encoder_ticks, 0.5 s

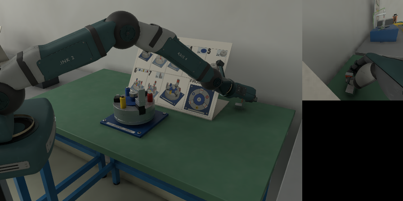R joints -10 64 65 -6 68, 859 176 55, 44 64 -63, 79 -61 -7, 9, tips 16 35 124, 24 59 126, 7 60 125. Torso joints 626. Base. Camera 282 -649 505, 21 88 -43, 97 -24 -3
1937,2775,2786,1982,2817,9,16,35,124,24,59,126,7,60,125,626,0,0,2048

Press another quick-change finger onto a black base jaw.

1969,2715,2861,1968,2816,0,17,44,121,23,54,124,6,55,123,626,0,0,2048
